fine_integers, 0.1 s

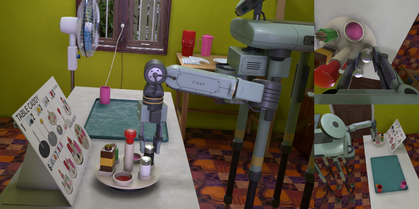R 558 379 915, 0 0 -100, -97 -24 0, 33. Base. Camera 606 1415 1401, -6 -95 -31, -100 4 7
55792,37929,91475,24725,-19376,7,3253,0,0,0

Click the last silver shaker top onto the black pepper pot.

55789,37928,90927,24723,-19376,7,0,-6,-7,1
